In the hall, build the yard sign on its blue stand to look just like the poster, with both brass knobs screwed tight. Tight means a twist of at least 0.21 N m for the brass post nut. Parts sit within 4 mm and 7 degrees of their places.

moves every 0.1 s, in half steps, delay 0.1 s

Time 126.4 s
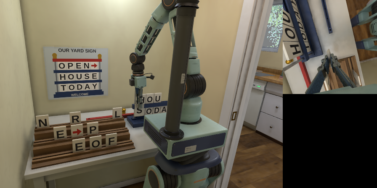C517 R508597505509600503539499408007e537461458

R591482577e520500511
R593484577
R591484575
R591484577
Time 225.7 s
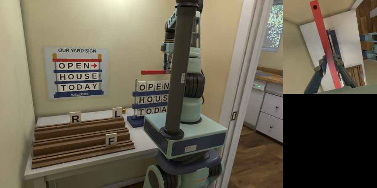C517 R547552560499600500540500408024e557466475

R456500460
R459502462
R465504467
R477510479
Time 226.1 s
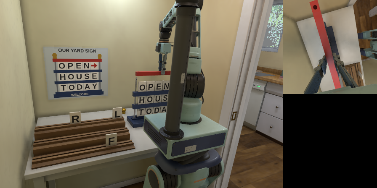C517 R538552551500600500540500409024e554463468

R490518490
R498522496
R500522500
R500522500
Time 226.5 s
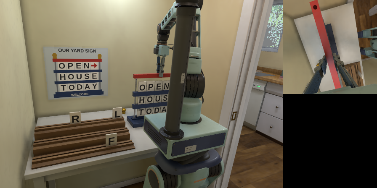C517 R536557549500600500540500409024e553462467

R500520500
R500512500
hold
hold
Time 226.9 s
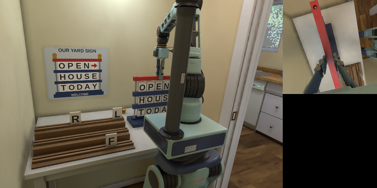C517 R536560549500600500540500408024e553463468

hold
R500500500
R500506500
R500510500
R500510500
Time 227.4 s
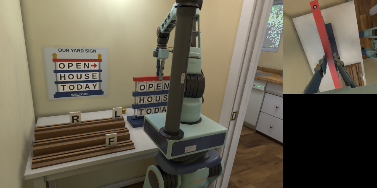C517 R536561549500600500540500408024e553463468

R500510500502500500500
R500510500
R500508500
R500510500
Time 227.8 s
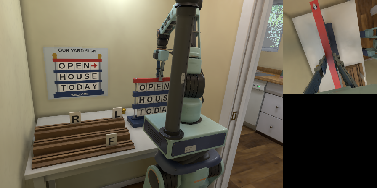C517 R536564549500600501540500408024e553463468

R502508500
R502506498
hold
hold
R500500502500500500500
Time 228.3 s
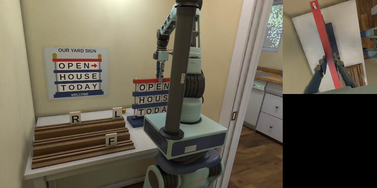C517 R536564549500600501540501408024e553463469

hold
R500500500
hold
hold
